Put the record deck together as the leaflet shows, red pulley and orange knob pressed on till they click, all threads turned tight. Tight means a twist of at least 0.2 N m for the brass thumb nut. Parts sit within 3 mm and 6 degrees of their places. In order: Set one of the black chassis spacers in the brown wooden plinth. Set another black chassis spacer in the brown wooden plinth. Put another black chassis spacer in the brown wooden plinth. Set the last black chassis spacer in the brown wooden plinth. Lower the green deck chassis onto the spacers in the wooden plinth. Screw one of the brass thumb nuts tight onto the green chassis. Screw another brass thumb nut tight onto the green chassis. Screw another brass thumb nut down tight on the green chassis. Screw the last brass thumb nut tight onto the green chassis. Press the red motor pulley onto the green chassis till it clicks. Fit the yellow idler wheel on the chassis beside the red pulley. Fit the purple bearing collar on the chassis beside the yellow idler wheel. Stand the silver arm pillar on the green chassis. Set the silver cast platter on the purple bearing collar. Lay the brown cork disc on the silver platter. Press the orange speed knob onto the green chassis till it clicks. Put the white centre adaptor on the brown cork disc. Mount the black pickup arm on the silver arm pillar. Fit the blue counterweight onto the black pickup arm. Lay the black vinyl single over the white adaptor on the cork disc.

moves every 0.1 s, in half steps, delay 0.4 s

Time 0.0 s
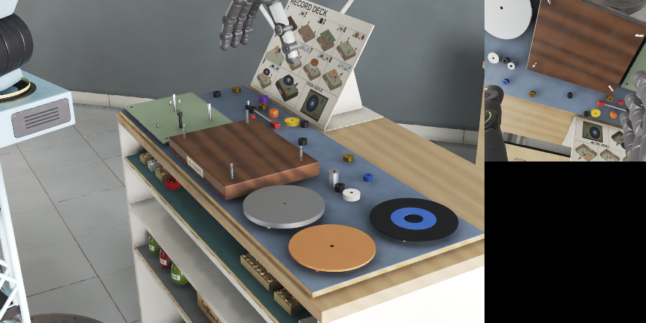C525 R509621660500600500433499574152t500408676i530590678m500590678r470590678e407499641

hold
B499500496
B498500486
B495500472
R500500497 B493500459
B491500447
R500500497 B490501438
R500500497 B488501431
B488501429
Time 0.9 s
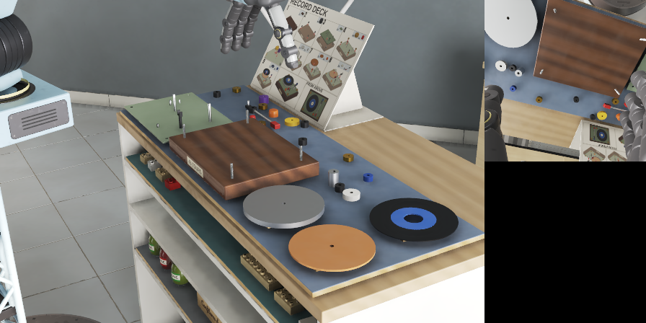C525 R509622651499600500437500578152t500408676i530590678m500590678r470590678e406499638

B488501428
B488501431
B489501436
B490501444
B492500455
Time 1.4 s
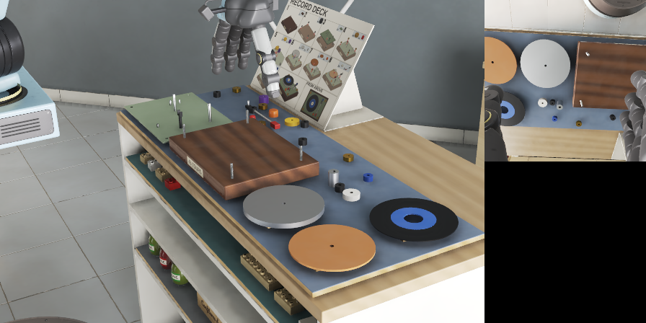C525 R501621609500600501457499590152t500408676i530590678m500590678r470590678e399499622

B494500468
R500500503 B497500482
R502500504
hold
hold
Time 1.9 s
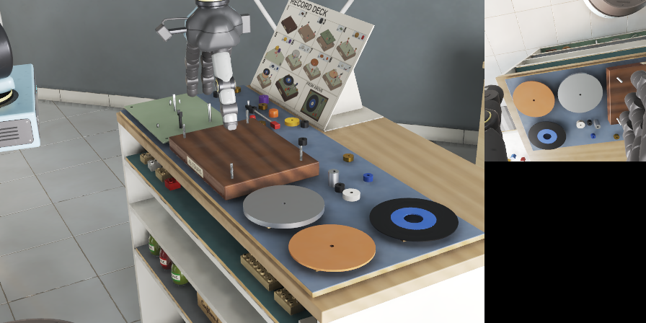C525 R487621576500600501476499597152t500408676i530590678m500590678r470590678e389499609

R500500500
hold
hold
hold
hold
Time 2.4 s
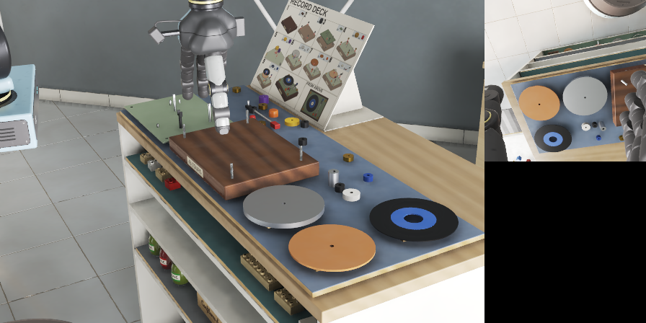C525 R485621574500600501478499598152t500408676i530590678m500590678r470590678e387499607

R500498500
R500488500e500488500
R500474500e500474500
R500460500e500462500
R500452500e499456502
R500444500e498454503
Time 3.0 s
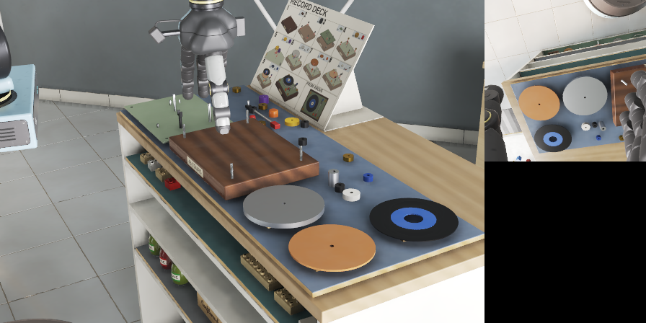C525 R485621574500600501478499598152t500408676i530590678m500590678r470590678e387499607

R499450502e498454503
R500456500e500456500
R500460500e501456498
R500456500e500456500
R500456500e500456500
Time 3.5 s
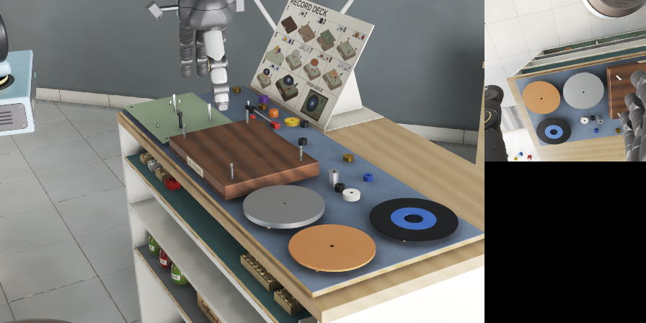C525 R485609574500600501478499598152t500408676i530590678m500590678r470590678e387490608

R500454500e500456500
R500458500e500456500
R500458500e500456500
R500458500e501456498
R500462500e502456497
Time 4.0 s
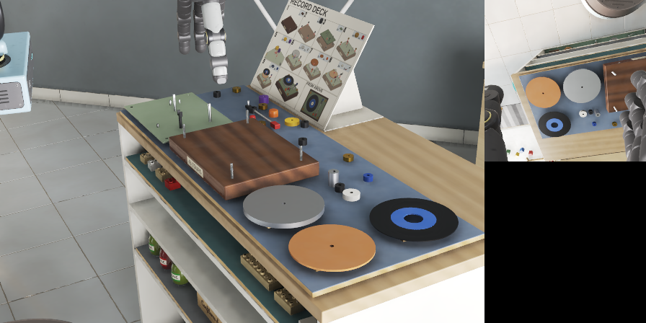C525 R485598574500600501478499598152t500408676i530590678m500590678r470590678e386478608

R500474500e503464495
R500488500e502480497
hold
hold
hold
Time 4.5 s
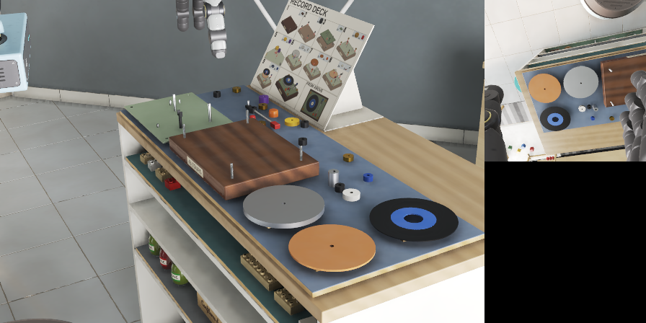C525 R485587574500600501478499598152t500408676i530590678m500590678r470590678e387466607

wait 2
Ri500505498r500505498
Ri500516492r500516492
Ri500522488r500522488
Ri500522486r500522486
Ri500516489r500516489
Ri500512491r500512491
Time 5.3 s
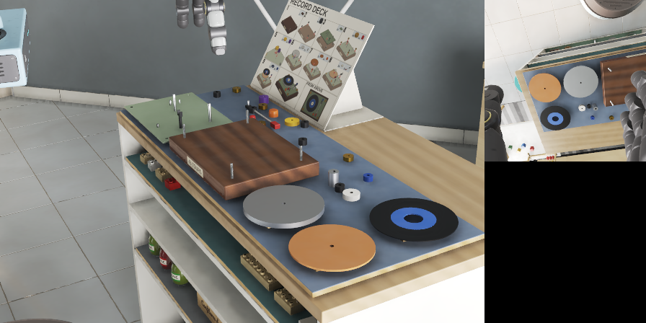C525 R485587574500600501478499598152t500408676i530591678m500590678r470591678e387464607

Ri500508494r500508494
Ri500505496r500505496
Rt500501500m500499500
R499510502t500505500m500495500
R500522503t500508500m500492500
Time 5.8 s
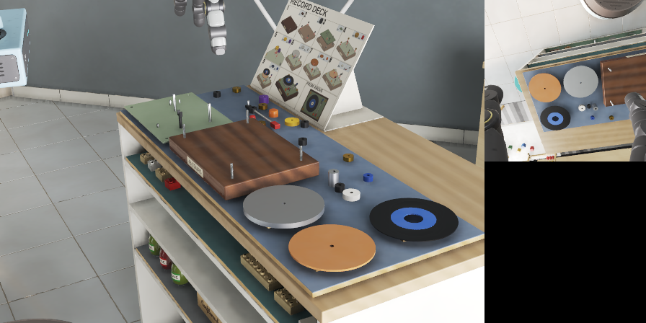C525 R485587574500600501478499598152t500407676i530620661m500590678r470620661e387464607

R503524507500504500500t500510500m500491500
R507520515500510500500t500510499m500491499
R512526528500520500500t500509499m500490499
R519540543500528500500t500507500m500490500
R527552558500538500500t500506500m500490500
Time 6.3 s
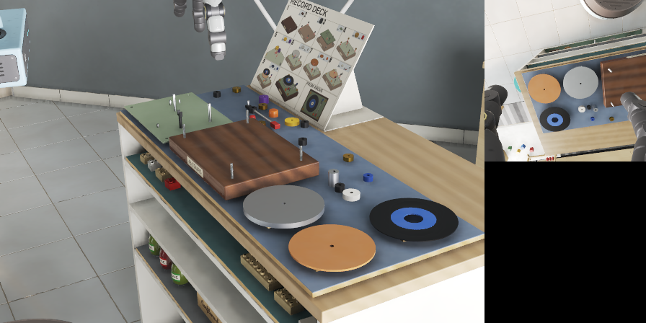C525 R485590574500600501478499598146t500414676i530625657m500583679r470625657e388464606

R530558572501546498500t500507500m500489500
R534560583501552498500t500507500m500489500
R537560590501556498500t500508500m500489500
R539562591501558498500t500508500m500489500
R539562591501560498500t500508500m500489500
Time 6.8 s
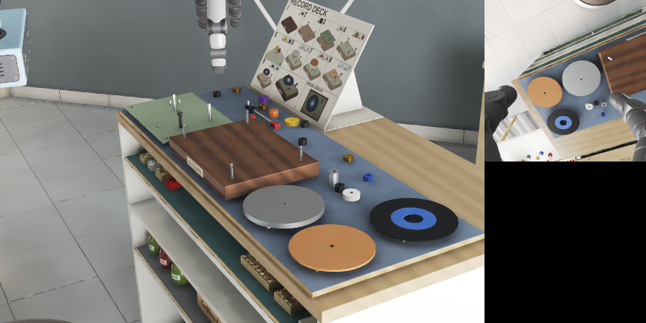C525 R490600585499600501503499600118t500426676i530625657m500567678r470625657e394466607

R539560591501560498500t500509500m500489496
R540560592501558498500t500509500m500488491
R540560592501558498500t500509499m500489486
R540560592501560498500t500509499m500490486
R539560591501560498500t500509498m500491491
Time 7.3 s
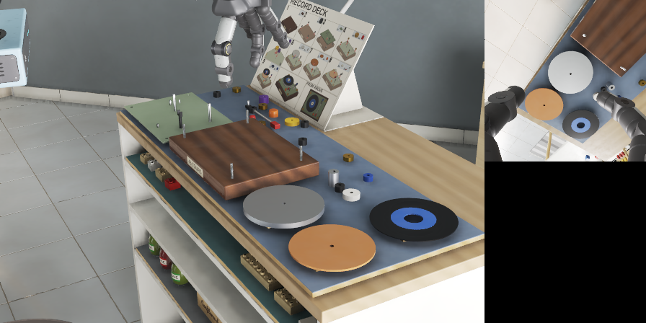C525 R499614606500600501548499588093t500436676i530625657m500552678r470625657e409471613

R539562591501558498500t500510494m500491497
R539562591501558498500t500511489m500497499
R540560592500558497500t500511485m500496500
R539560594500560497500t500510488
R539560594500560497500t500509493
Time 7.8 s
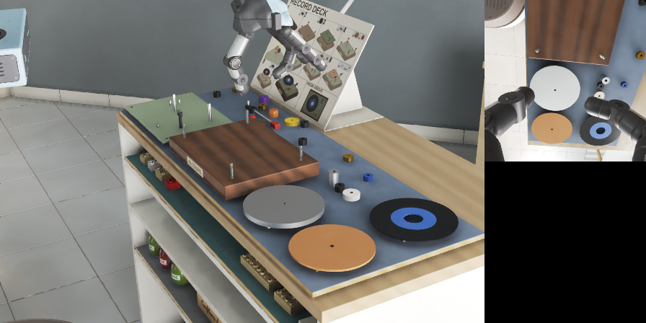C525 R510632632501600501589499545059t500450675i530625657m500532660r470625657e426479626

R539560591500558497500t500507498
R539562591500558497500t500500503i500498501m500491496r500498501
R540562592501560498500t500494503i500500499m500500499r500500499
R540562592501558498500t500497500i500501499m500502501r500501499
R538560585500554497500t500503498
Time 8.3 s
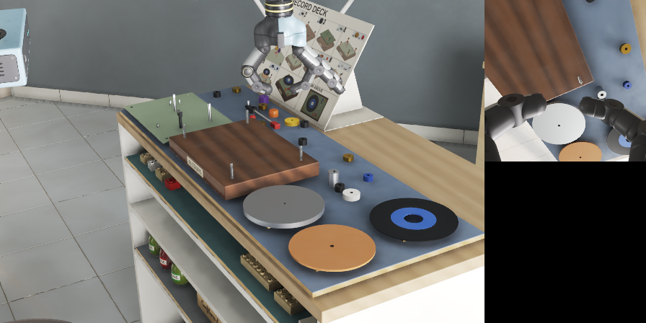C525 R520649656501600500600499493036t500467658i530625657m500527660r470625657e441490646

R533560578500550497500t500503498m500502501
R527560566500542497500
R523562551500534497500t500503500
R516562533500522497500t500509497i500497502m500489495r500497502
R509560521501514498500t500516493i500493506m500477488r500493506
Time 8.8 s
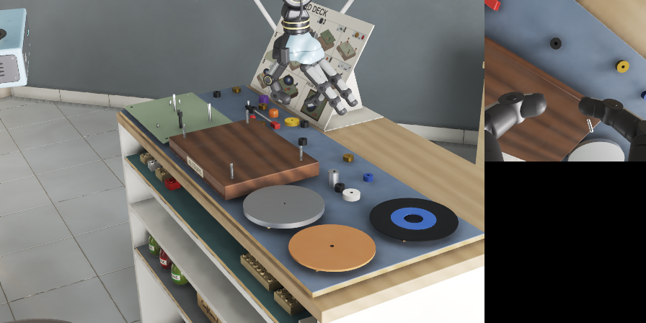C525 R530665680501600498583498444036t500467659i530625656m500526660r470625656e451507669

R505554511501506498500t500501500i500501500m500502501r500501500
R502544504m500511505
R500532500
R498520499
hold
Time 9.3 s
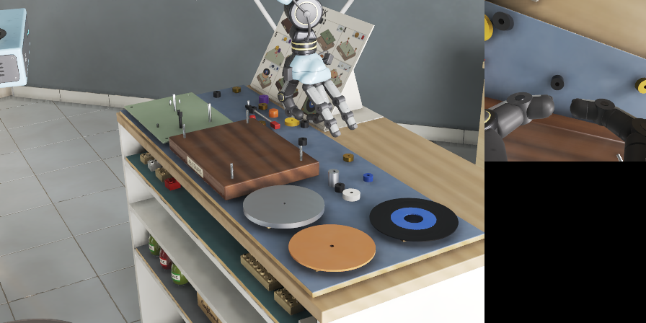C525 R535681690501600497567497426011t500478654i530621660m500512653r470621660e457523682

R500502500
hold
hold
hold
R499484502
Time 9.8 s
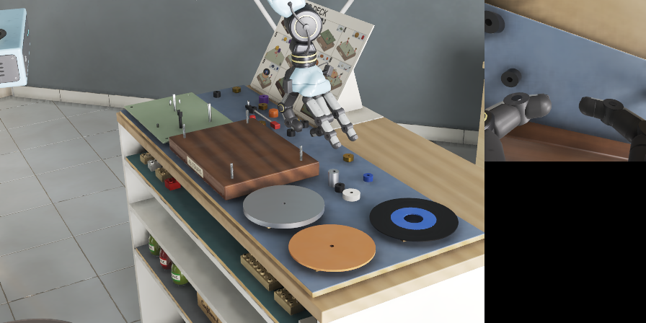C525 R534688690502600498567497426032t500472657i530624657m500526660r470624657e460528683

R497470505500494500500
R491468520500480500500
R482480536500464500500
R474490555500448500500
R469498564498438499500
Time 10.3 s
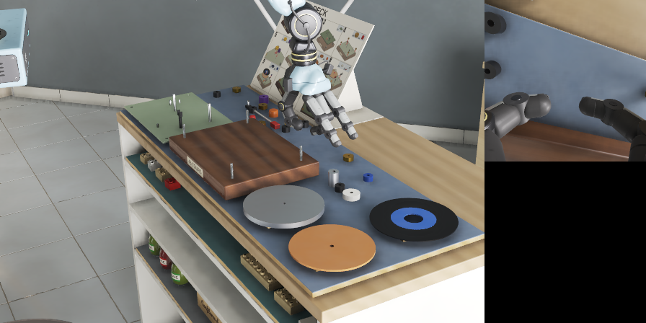C525 R535686691502600498567497426032t500471658i530624657m500526660r470624657e459527683

R471508558498444499500
R480518542500460500500
R491524520500480500500
R495526507
R499518502502498501500
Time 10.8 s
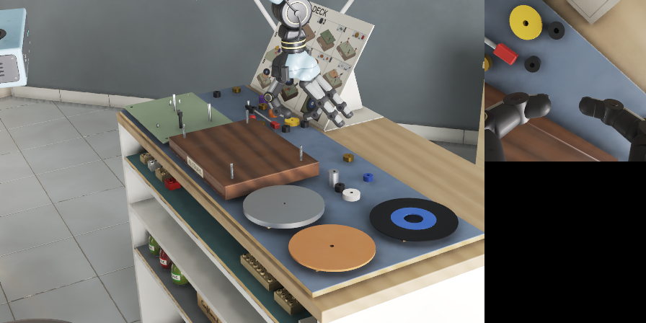C525 R530682701503600498589496455032t500471658i530624657m500526660r470624657e456522684

R500508500
hold
R498498499500502500500
hold
hold
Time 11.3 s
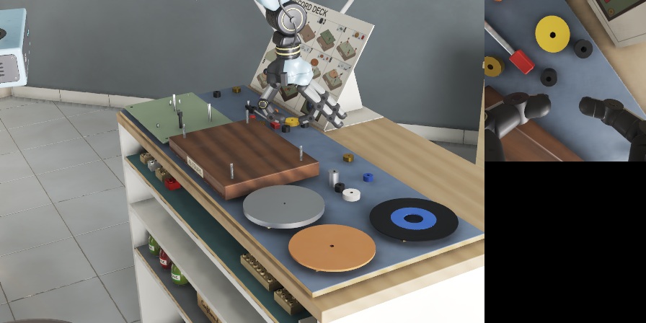C525 R527687707504600499596496473032t500471658i530624657m500526660r470624657e457525686

R501500498
hold
hold
R501500498
hold
hold
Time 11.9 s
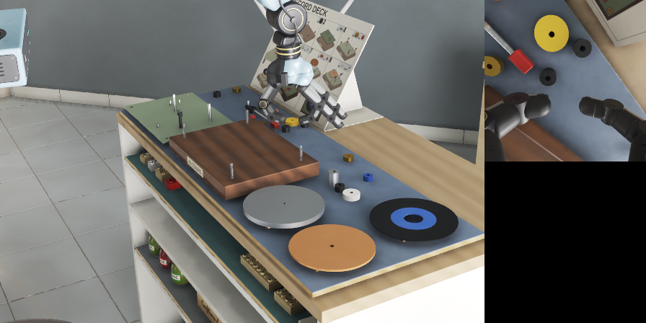C525 R527687707503600499596496472032t500471658i530624657m500526660r470624657e457525685

hold
R500482500500498500500
R499462502500494500500
R498430503498480499500
R494414505498462499500
R493418510500440497500
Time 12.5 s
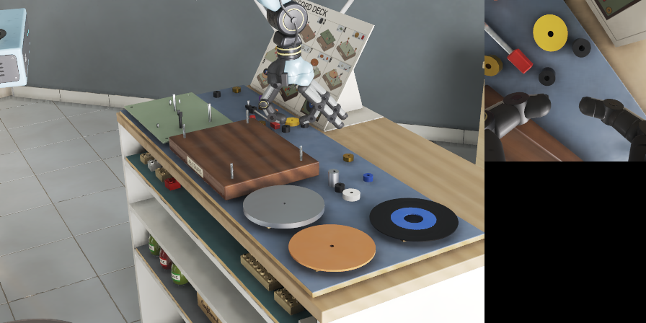C525 R527687706503600499596496472032t500471658i530624657m500526660r470624657e457525685

R492442511498422499500
R492472514500412500500
R494492515500408500500
R492504514501406498500
R492510514501406498500
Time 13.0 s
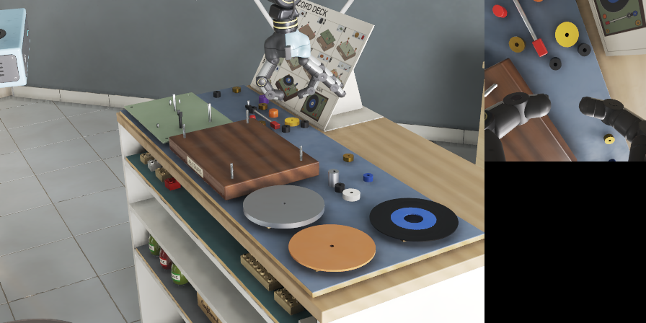C525 R526669708506600500600494506032t500471658i530624657m500526660r470624657e452513680

R492532514501412498500
R495554514503420500500
R496576509503438500500
R498580506503458500500
R497564505503478500500
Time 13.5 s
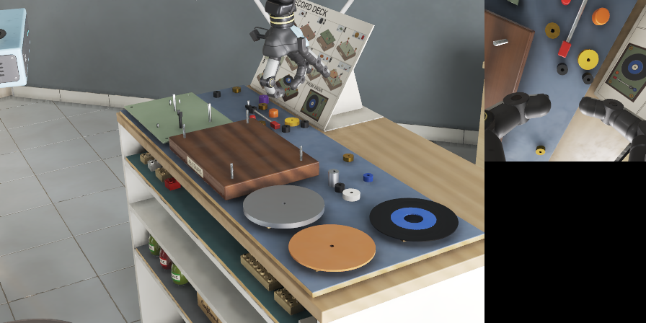C525 R524668712505600505562493578032t500471658i530624657m500526660r470624657e455511667

R499540502e516532494
R500518497e507514497
Re503506500
R500500500
hold
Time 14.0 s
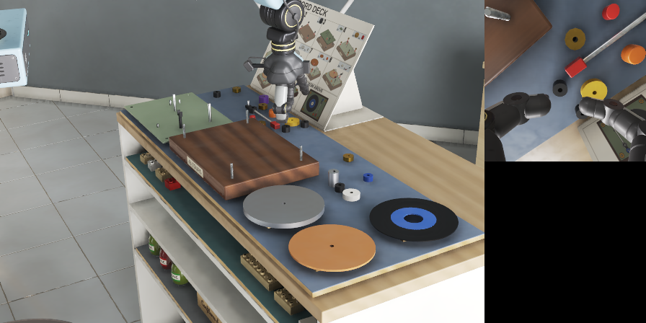C525 R523686714502600508524491597032t500471658i530624657m500526660r470624657e464525661

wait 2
R500506500
R498514499
R498524499
R498528499
R498526499
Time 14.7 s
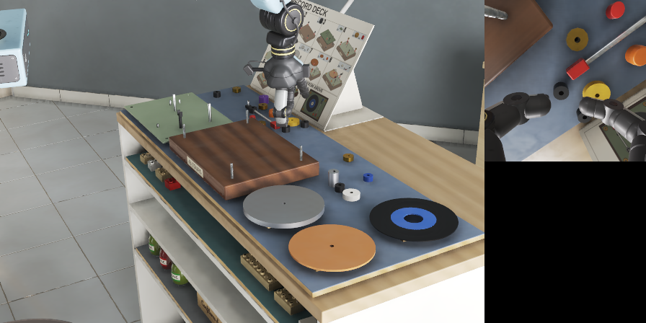C525 R523687714502600509525491597032t500471658i530624657m500526660r470624657e465527661

R498518499t500503500m500498500
R500510500t500506500m500495500
R500506500
Rm500495500
R500502500499500502500t500502500m500495500
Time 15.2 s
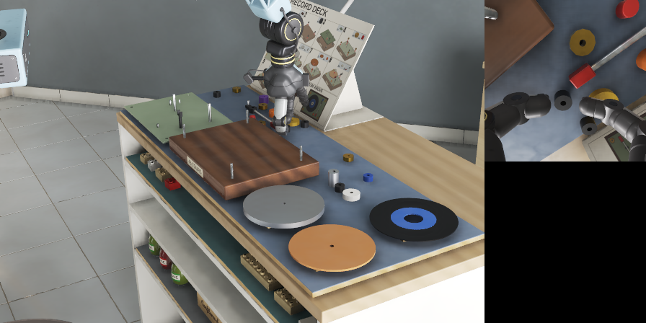C525 R523693714502600509525491597032t500471658i530624657m500526660r470625657e467531662

Rt500502500m500496500
R500498500t500503500m500495500
R500484500t500500499i500499500m500499499r500499501
R500464497t500501498i500496504m500496497r500495504
R502432484500502500500t500502498i500493506m500495497r500493506
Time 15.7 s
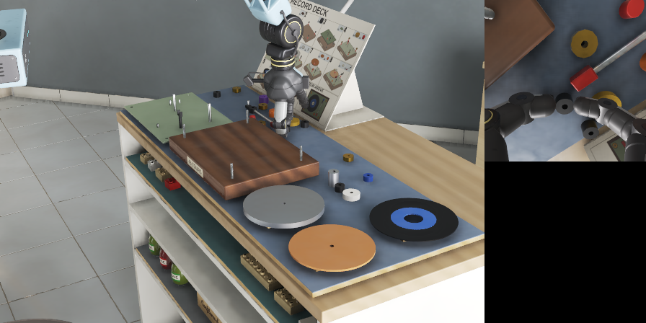C525 R523695714502600509524491597019t500477658i530624657m500519660r470625657e467532662

R503408465t500501499i500492506m500498499r500493506
R507398431500506500500t500502500i500492506m500497500r500492506
R507408400500510500500t500503499i500497502m500496499r500492506
R510436375500512500500i500499501m500495498r500492506
R512464359499512502500t500504498i500501500m500494497r500492505
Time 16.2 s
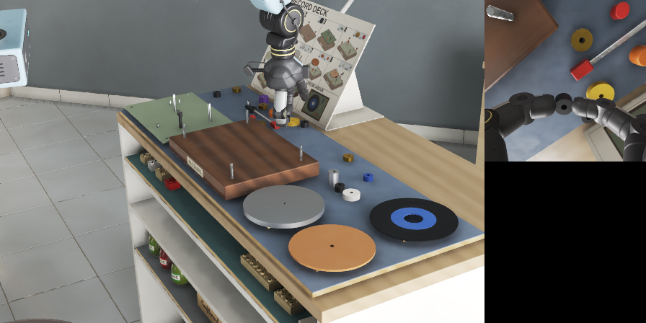C525 R523685712502600508525491596017t500477657i530619662m500518659r470620661e465527660

R512488352500512503500i500500499m500493497r500493504
R512496352500514503500i500499500m500494498r500495503
R510500358499514502500t500502500i500496502m500497499r500494503e491498413
R511502370499512502500i500495503m500498499r500497502
R508514398500508500500i500496502r500499500
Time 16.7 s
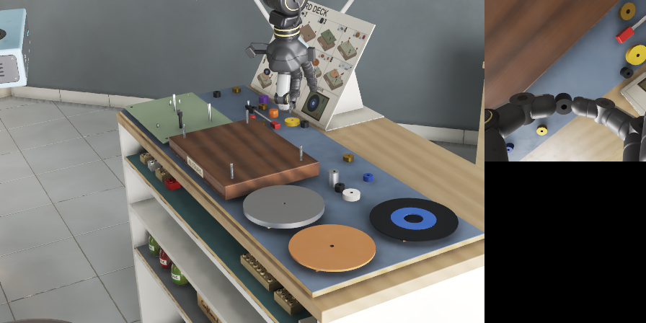C525 R526667682503600508534491594016t500478657i530609670m500517659r470607670e457510641

R506526429500506500500t500502499r500501499
R503530465498504499500m500496498
R502528487m500497498r500502499
R500518497t500503499m500495498
R500508500i500501499m500496499
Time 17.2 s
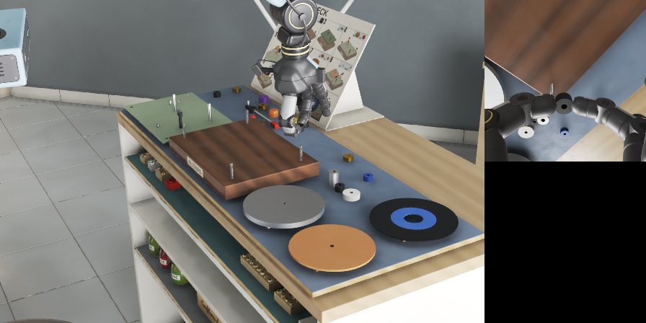C525 R528669650503600509543491590017t500478658i530603672m500518660r470602673e455510619

hold
Rr500501499
Rt500502499
hold
hold
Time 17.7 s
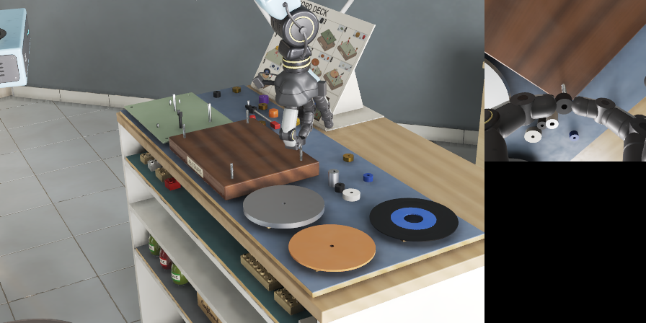C525 R529674647504600508544491589017t500478658i530604672m500518660r470604672e457514617

R499498502
hold
hold
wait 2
R500502500
R499504502
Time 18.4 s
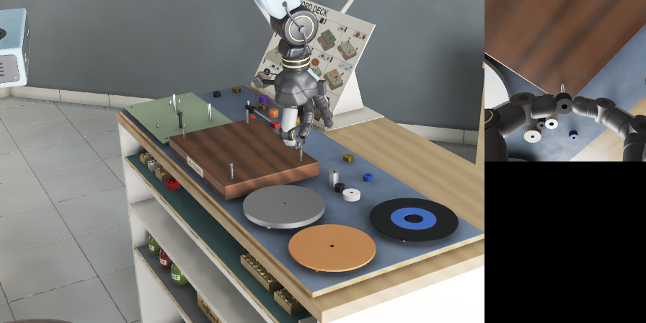C525 R528674647504600508544491589017t500478658i530604671m500518660r470605671e457513618

R499506502
R500508500
R500510500
R500510500
R500510500
R500512500m500495498
R500514500
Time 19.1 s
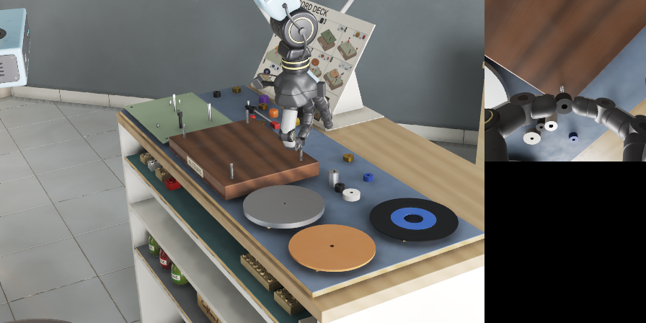C525 R528675647504600508544491589017t500478658i530604671m500518660r470605671e457514618

R500512500
R498512499
R498512499i500501500
R500512500
R499510502i500499501m500494497r500499501
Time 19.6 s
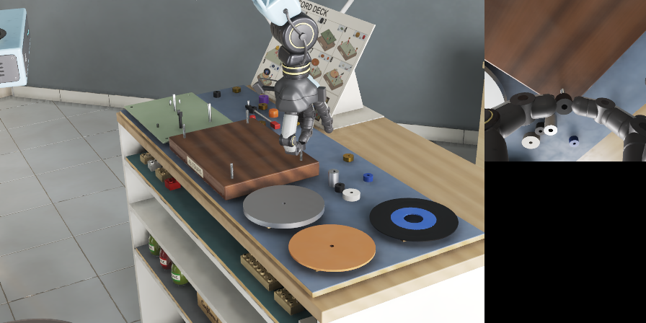C525 R529678647504600508544491589017t500478657i530604671m500518660r470605671e459516618

R499510502t500502500i500497502m500495498r500497502
R498512499i500498501r500499501
R498512499i500500499
R500512500i500501499
R499512502t500503499i500499500m500494497r500498501
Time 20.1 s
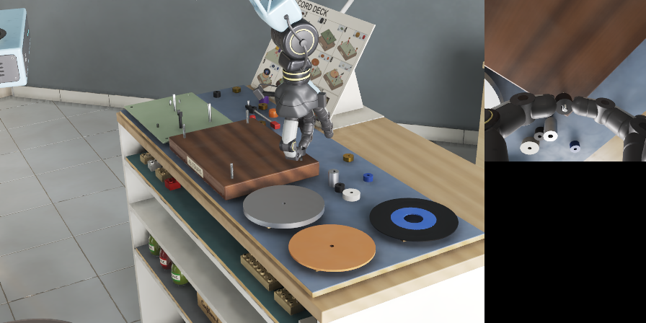C525 R529681647504600508544491589017t500478657i530605671m500518660r470605671e460518619

R499512502i500496502m500493496r500496502
R500510500t500504498i500494503m500492496r500495502
R500508500i500495503m500492496r500495502
R500500500t500505498i500496503m500491496r500495502
R500498500t500504499i500497502
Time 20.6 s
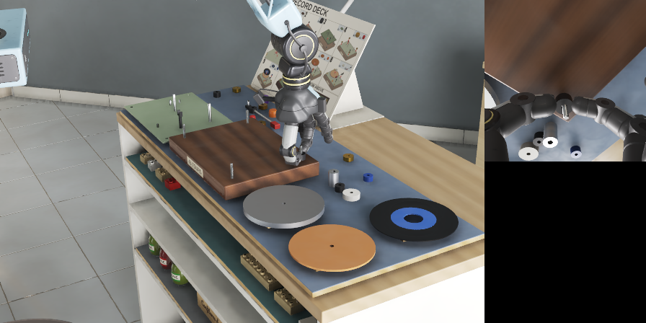C525 R528684647504600508544492589017t500478658i530603672m500518660r470604672e461520619

Ri500497501
Rr500498501
hold
hold
Rt500503499m500493497
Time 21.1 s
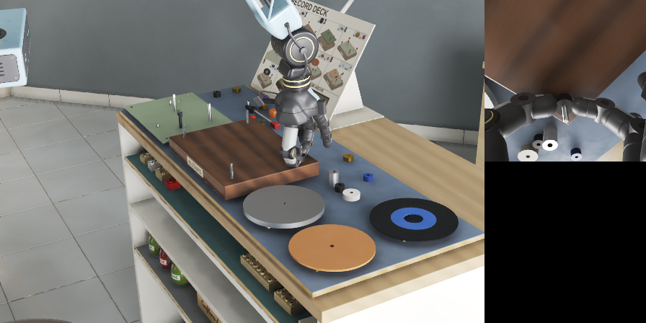C525 R528685647504600508544492589016t500478657i530596676m500517659r470596675e462521619

Rt500501499m500498499
R498500499502500501500t500499500m500501500r500501500
hold
Rt500499500
Rt500499500m500500499
Rt500496500m500502500
Rt500494500i500510495m500506500r500509495
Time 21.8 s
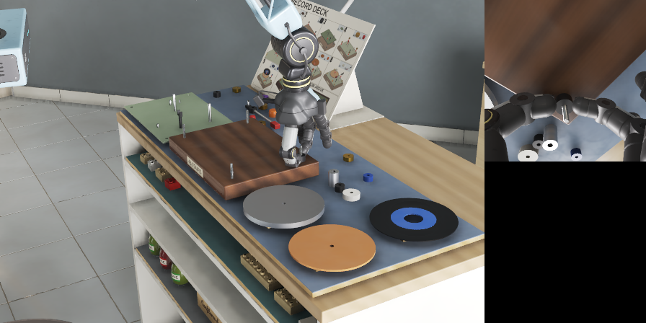C525 R528685647503600508544491589018t500477658i530595676m500519660r470595676e461521618

Rt500494500i500517491m500506500r500517491
Rt500495500i500517490m500504500r500519488
Rt500496501i500516490r500516489
Ri500513491r500512491
R500496500t500499501i500510492r500508493
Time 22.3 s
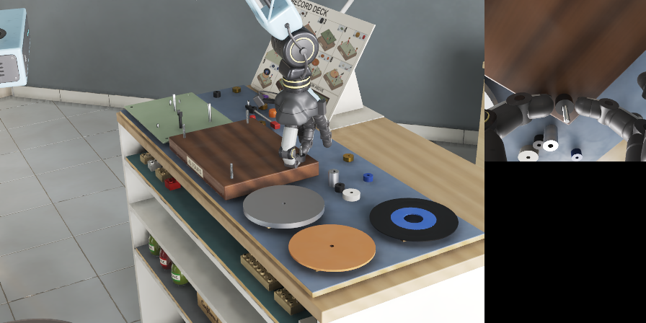C525 R528685647503600508544491589026t500474657i530600674m500523660r470601674e461521618

R500484500r500505496
R501470498500502500500i500503497m500501500
R506460495500508500500t500501500i500504496
R511462488499516502500t500502500
R526476474497534500500
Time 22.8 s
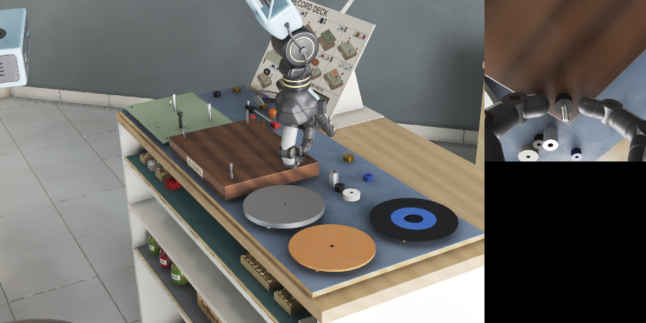C525 R528684647503600508544491589033t500469658i530622660m500525660r470622659e461521618

R539490462497552500500i500503497
R553498449498570503500
R562502441498582503500
R560508442498582503500
R554516448498572503500i500503497
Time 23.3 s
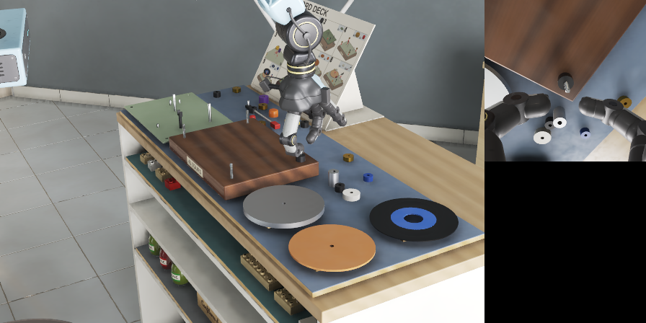C525 R532676643505600506559492580032t500471658i530622660m500526660r470625657e459516619

R541536460498554503500
R528552471497536500500
R514550488498518499500i500503497
R504534498
R498516499i500503497
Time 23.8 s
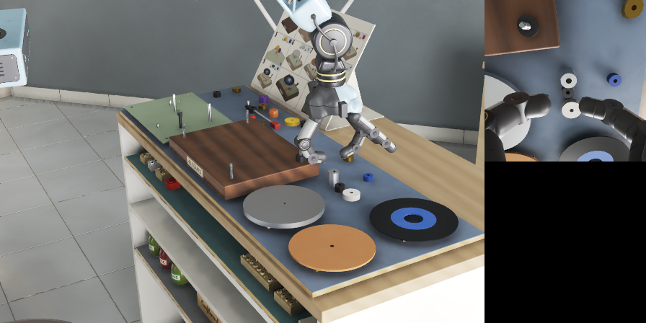C525 R547679629503600502597497525032t500471658i530620661m500526660r470625657e464523625

R498506499i500503497
Ri500506494
Ri500507494
R500500500
R500506500i500505496
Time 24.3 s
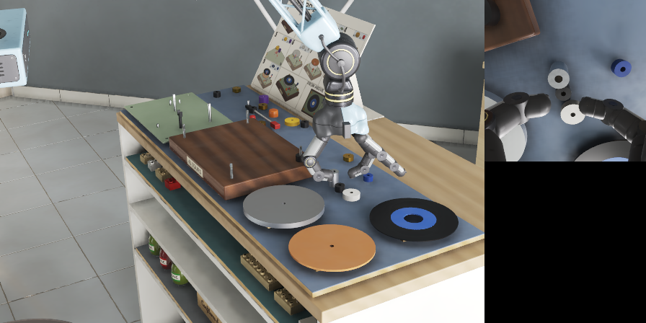C525 R549688627503600501599497513032t500471658i530618662m500526660r470625657e468533627

R499512502i500502498
R499522502i500501499
R500530500
R500528500
R500520500t500502500m500499500
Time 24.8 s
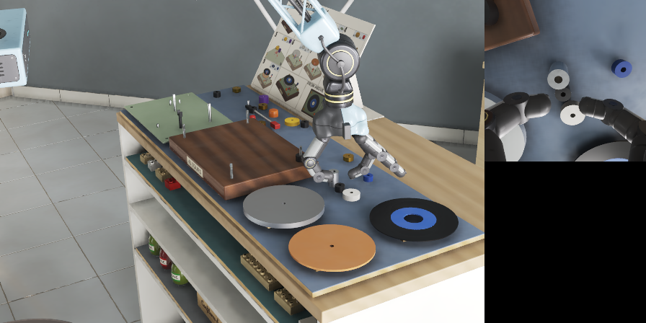C525 R549689627503600501599497513032t500471658i530624658m500526660r470625657e468533627

R500510500t500505500m500495500
R498506499
R500502500t500504500m500495500
Rt500503500m500495500
Rt500503500m500496500
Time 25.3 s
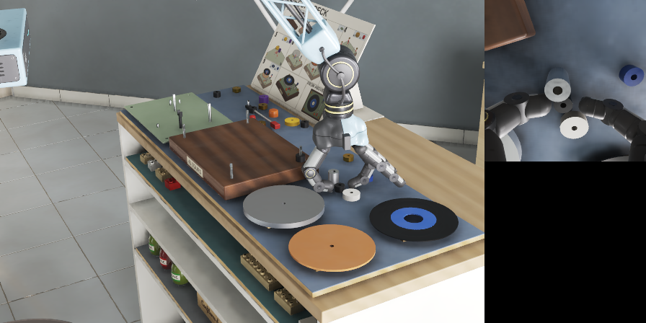C525 R549695627503600501599497514030t500472658i530624657m500526660r470625657e470537627

R500500500t500503500m500495500
R500484500t500504500m500495500
R499462502500502500500t500500499i500499500m500498499
R487428501500510500500t500502498i500496503m500496497r500497503
R471402499500524500500t500504497i500493506m500492495r500493506
